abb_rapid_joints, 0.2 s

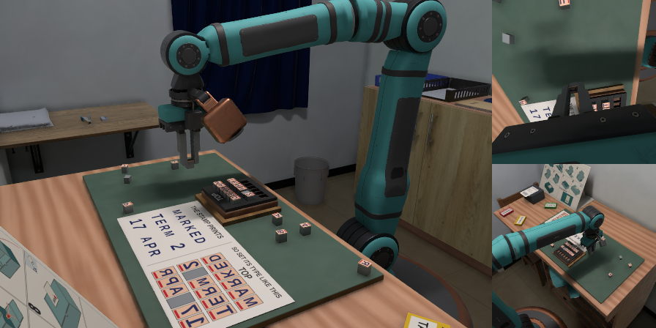R joints 33 -10 109 0 81 -100, 473 -265 86, 0 -1 -100, -93 38 0, 15. Camera 1077 360 404, -74 -57 -36, -61 79 0
MoveAbsJ [32.6,-10.3,109.4,-0.2,80.6,-100.3], vmax, fine, tool0;
g_MoveTo 15.4;

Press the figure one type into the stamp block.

MoveAbsJ [26.6,-17.6,115.5,-0.2,82.0,-93.1], vmax, fine, tool0;
g_MoveTo 0.4;
